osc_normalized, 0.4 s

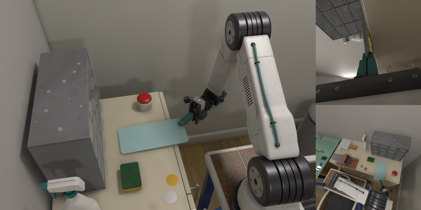R 392 -417 14, 82 58 -2, -3 0 -100, 1. Camera 615 264 903, -12 -66 -74, -98 19 0

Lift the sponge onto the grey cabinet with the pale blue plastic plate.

[-0.299, 0.120, 0.204, -0.007, 0.161, 0.103, 1.00]
